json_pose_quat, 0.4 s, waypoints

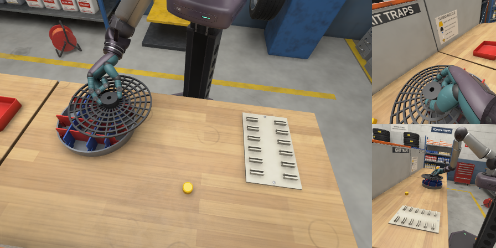R 612 -28 161, 47 63 -61, 80 -60 -1, 28, tips 15 18 124, 15 77 125, 7 45 63, -10 43 56, -22 42 51. Base. Camera 893 352 630, -54 -22 -82, -45 89 5
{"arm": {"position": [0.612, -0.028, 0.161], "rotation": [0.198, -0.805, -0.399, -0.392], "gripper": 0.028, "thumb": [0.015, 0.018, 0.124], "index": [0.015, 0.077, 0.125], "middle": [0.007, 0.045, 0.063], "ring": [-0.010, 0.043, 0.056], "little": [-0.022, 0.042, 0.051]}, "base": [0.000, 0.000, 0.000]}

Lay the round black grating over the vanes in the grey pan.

{"arm": {"position": [0.636, -0.102, 0.148], "rotation": [0.194, -0.805, -0.396, -0.396], "gripper": 0.013, "thumb": [0.020, 0.061, 0.108], "index": [0.021, 0.033, 0.107], "middle": [0.007, 0.045, 0.062], "little": [-0.021, 0.041, 0.051]}}
